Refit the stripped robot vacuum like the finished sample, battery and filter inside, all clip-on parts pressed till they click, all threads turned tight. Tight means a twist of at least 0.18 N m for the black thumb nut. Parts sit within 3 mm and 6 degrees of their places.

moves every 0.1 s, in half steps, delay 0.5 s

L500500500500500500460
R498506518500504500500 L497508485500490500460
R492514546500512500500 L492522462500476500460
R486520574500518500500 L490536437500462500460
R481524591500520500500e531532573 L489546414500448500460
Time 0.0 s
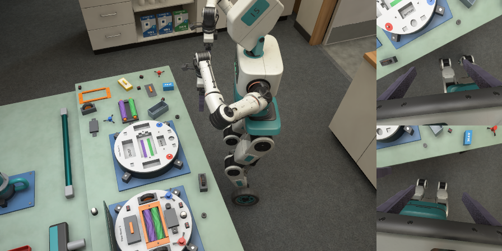C550 R525772592500600500505500600128e539718665 L515790532500600500505500600128e532742461

R481528599502522499500e538538576 L496552402500442500460
R482528600502524499500e540542572 L504552400500442500470
R483528602502524499500e542546568 L506552400497440499500
R483530602501524502500e545548561 L509554401497440499500
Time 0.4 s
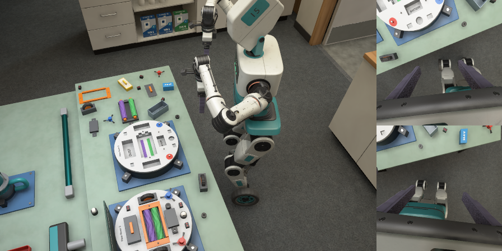C550 R523775602500600500513500599128e542722673 L513795524500600500488500599084e537747455

R480530601503524501500e545548554 L509554401498440501500
R480528601503524501500e545546547 L505554401498440501500
R479528600502524499500 L500554402499440498500
R480528601502522499500 L499552400499440498500
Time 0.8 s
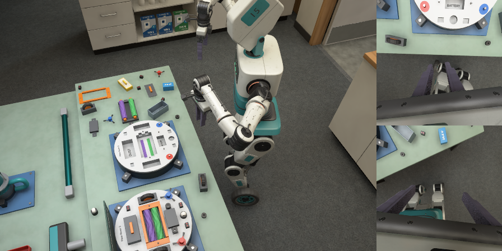C550 R519781624500600499530501595128e551731690 L513807502500600501445499584033e555758442

R480528601501522502500 L499554400497440499500
R480528601501524502500 L499554400498440501500
R481530596503524501500 L500552409498446501500
R482532589503520501500 L498550425498456501500
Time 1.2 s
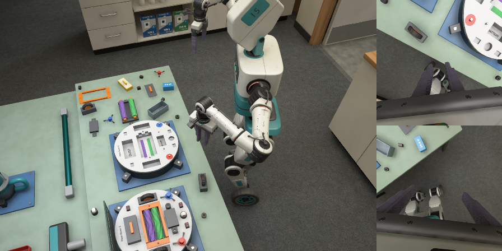C550 R514788647501600499548500588128e561743701 L515819480500600501413500550033e574768436

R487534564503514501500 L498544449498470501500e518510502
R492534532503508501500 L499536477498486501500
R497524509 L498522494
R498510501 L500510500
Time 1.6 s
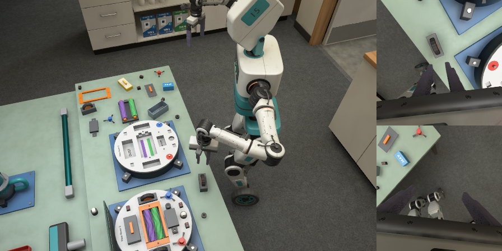C550 R510795669500600499562501578128e569753707 L515831458500600501400500507033e586772436

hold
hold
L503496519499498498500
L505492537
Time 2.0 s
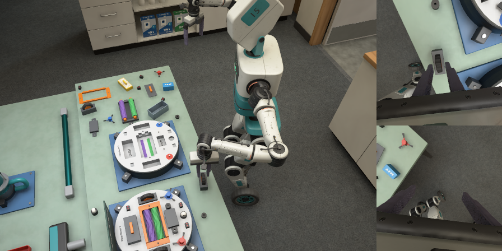C550 R508802678500600500568500573128e573757709 L515839451500600500400500492033e589773436

L507494551500498500500
L509498554
L507504541500498500500
L505508523
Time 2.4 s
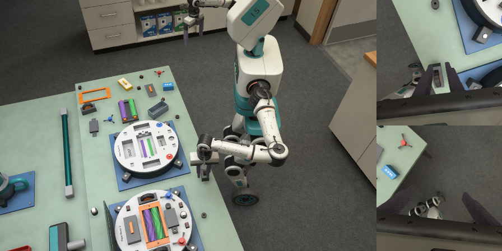C550 R508802678500600500568500574128e573757709 L515839453500600500400500492033e588773436

L502506511
hold
hold
L500500500
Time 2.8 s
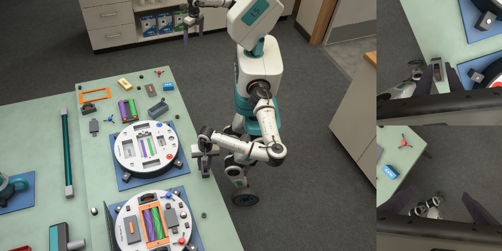C550 R508802678500600500568500574128e573757709 L517838463500600499400500490033e587772436

L501502502
L504504517
L506510532
L505522533
L504532524
L502536511
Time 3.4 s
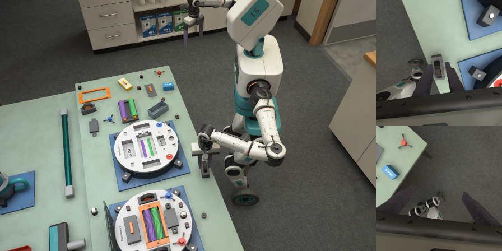C550 R508802678500600500568500574128e573757709 L517839465500600500400500490033e586772436

L501534502
L500528500
L500520500
hold
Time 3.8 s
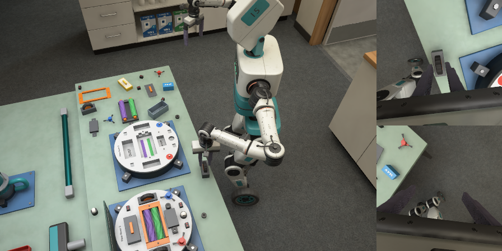C550 R508802678500600500568500574128e573757709 L518842470500600499400500490033e585772436

hold
L500500500501500502467
hold
hold
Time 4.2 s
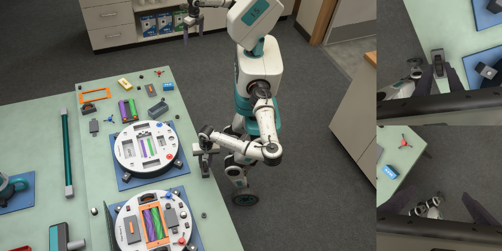C550 R508802678500600500568500574128e573757709 L518850471500600500400500490033e583771436

hold
hold
hold
L500496500
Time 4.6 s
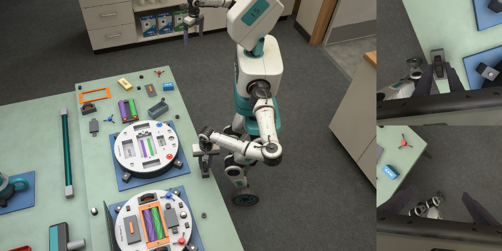C550 R508802678500600500568500574128e573757709 L518850471500600500400500490033e584771436

L500482500
L500464500
L500448500
L500438500
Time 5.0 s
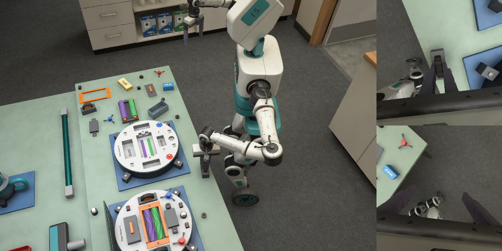C550 R508802678500600500568500574128e573757709 L518850471500600500400500490017e584771436

L500448500
L500468500
L500484500
hold
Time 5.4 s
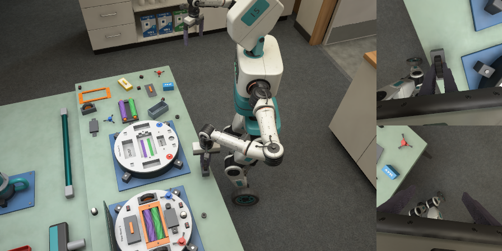C550 R508802678500600500568500574128e573757709 L518845471500600500400500490017e585771436

hold
hold
L471490500500516500500
L441478498500534500500
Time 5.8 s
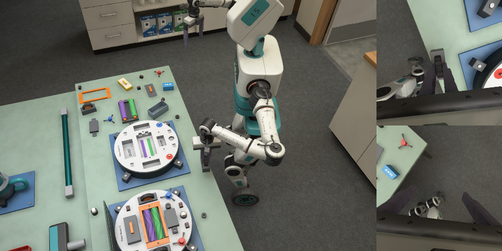C550 R508802678500600500568500574128e573757709 L518835471500600500400500490017e585771436

L415468498499548498500
L398462498500560500500
Re500500500 L389458499501566502500e403466523
L388460497499566503500
L387462495498566504500
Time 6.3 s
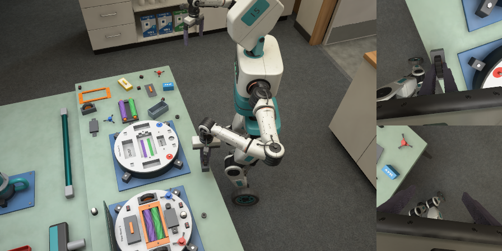C550 R508802678500600500568500574128e573757709 L514834471500600500400500499017e579770436

L389472499498566501500
L385486499498568501500
L384498497499568503500e410484564
Re502492499 L395508497499562503500
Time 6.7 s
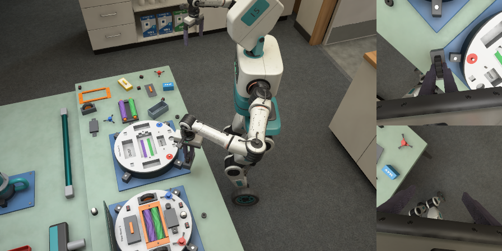C550 R508802678500600501568500574128e573757709 L495827471501600501407501538017e562765439

L414516497499552503500
L447526496499532503500
L478530495498512501500
L497520495498504501500
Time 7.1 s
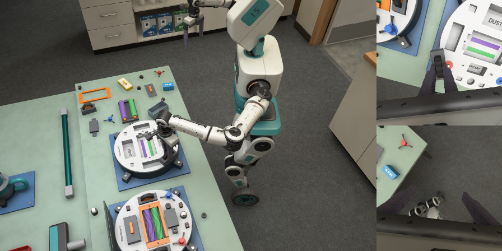C550 R508802678500600501568500574128e573757709 L466821470501600501443500582017e535759453

hold
hold
hold
L501502504500498500500
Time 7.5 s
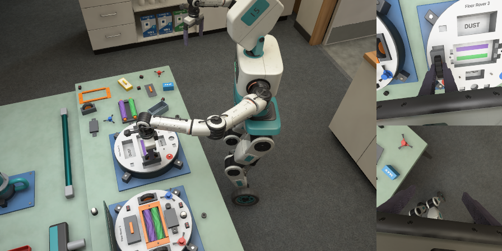C550 R508802678500600500568500574128e573756709 L451825470501600501472500596017e525760463

L502504506
L501506504
L501508502
L500512500
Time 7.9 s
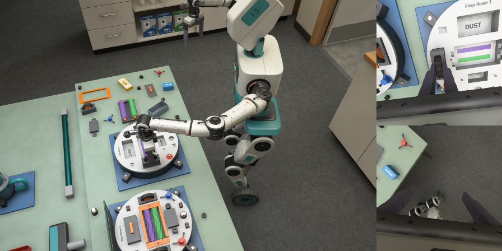C550 R508802678500600500568500574128e573756709 L450826469500600500473500596017e525761462

L500514500
L500510500
L500506500
L502512499
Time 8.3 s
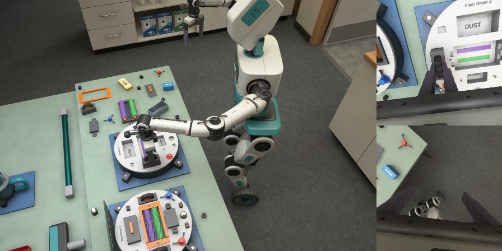C550 R508802678500600500568500574128e573756709 L451828470500600500472500596017e525761462

L502514499
L500508500
L501502502500500500500
hold
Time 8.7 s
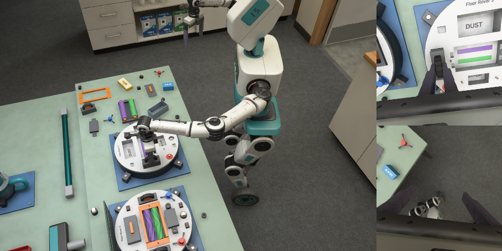C550 R508802678500600500568500574128e573756709 L450830470500600500472500596017e525762462

hold
L501510502
L501516502
L503522501
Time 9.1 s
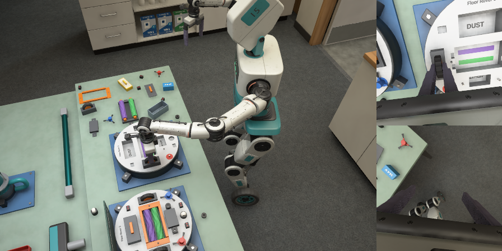C550 R508802678500600500568500574128e573756709 L450832470500600500472500596017e525763462

L503530501
L501532502
L501538502
L501544502
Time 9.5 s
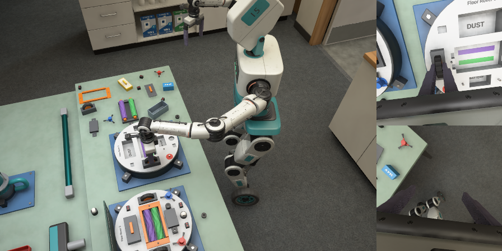C550 R508802678500600500568500574128e573756709 L450832470499600500472500596017e525763462

L503550501
hold
L503532501
L503518501
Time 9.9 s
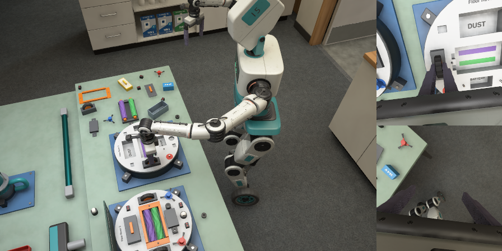C550 R509802678500600500568500574128e573756709 L450834470499600500472500596017e525764462

L503506501
L503504501
hold
L501502502
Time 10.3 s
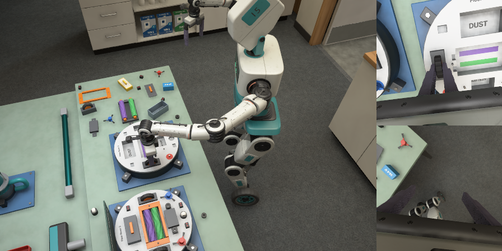C550 R509802678500600500568500574128e573756709 L450836470499600500472500596017e525765462

hold
R498504497500502500460 L501504502501500497510
R482518480500508500460 L503502501501500497503
R466532463500516500460 L503500501501500497508
R453544447500522500500
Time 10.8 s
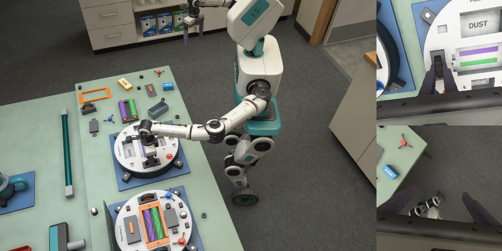C550 R508802678500600500568500574128e573756709 L450836470499600500472500596017e526765461

R445552438498526501500 L501496502
R442556433498530501475 L498472501
R442556433498530501500 L503446501
R442556433499528503500e430490459 L527434504e523466480
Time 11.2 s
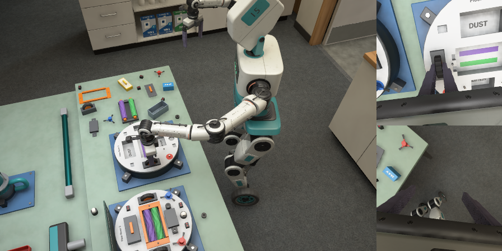C550 R504805673500600501572499569128e569754708 L450836470499600500472500596020e526765461

R440556434499528503500 L553436508
R442554433499530503500 L576448510
R442556433499530503500 L588460514
R440556434499528503500 L594466515
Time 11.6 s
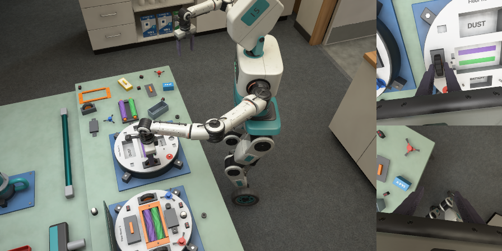C550 R492817659501600500586499552084e554752701 L451830470500600500472500596025e526763462

R441554436498528501500 L595468514
R446556440498526501500 L595468514
R454556449499522503500 L594468515
R471546471499514503500 L588476514e557504474
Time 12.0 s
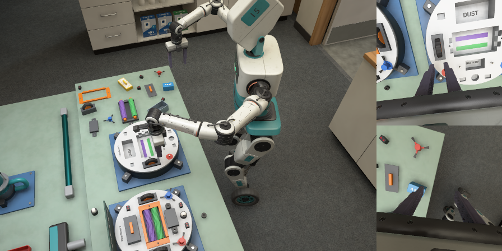C550 R479830644501600500595499531084e537752690 L466818473499600500472500596025e538759451

R488534489 L578486513
R496520498 L552504509
R498506501501500502500 L521520503
L504516499
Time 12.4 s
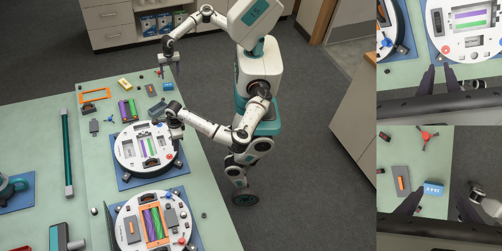C550 R468842630501600500599499512084e525758676 L487811476499600500472500596025e552760443

L500506500
hold
hold
R498516501
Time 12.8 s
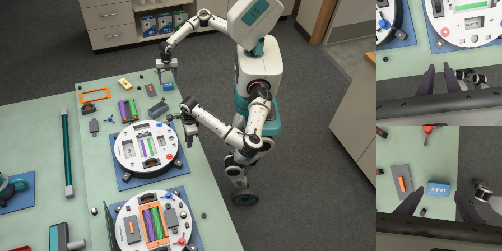C550 R466847629500600500600500510084e523760674 L498811478499600500472500596025e560762440

R498532501500498500500e493510493
R498532501
R500522500
R500514500
R500504500
